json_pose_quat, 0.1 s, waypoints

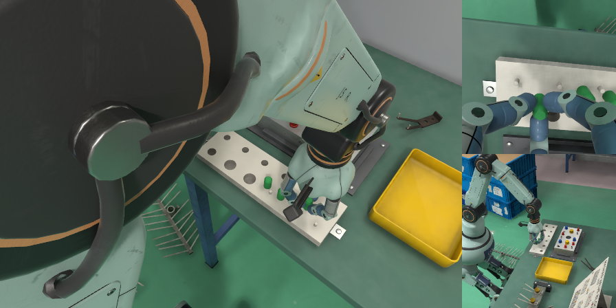R 381 -26 59, 0 0 -100, 41 91 0, 9, tips 0 -11 147, 11 6 146, -12 7 146. Base. Camera 95 -108 591, 42 39 -82, 65 -76 -2
{"arm": {"position": [0.381, -0.026, 0.059], "rotation": [0.001, 0.208, 0.978, 0.002], "gripper": 0.009, "thumb": [0.000, -0.011, 0.147], "index": [0.011, 0.006, 0.146], "middle": [-0.012, 0.007, 0.146]}, "base": [0.000, 0.000, 0.000]}

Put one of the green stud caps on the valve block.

{"arm": {"position": [0.437, -0.023, 0.089], "rotation": [-0.002, 0.212, 0.977, 0.002], "gripper": 0.000, "thumb": [0.000, -0.003, 0.143], "index": [0.002, 0.001, 0.141], "middle": [-0.004, 0.002, 0.141]}}
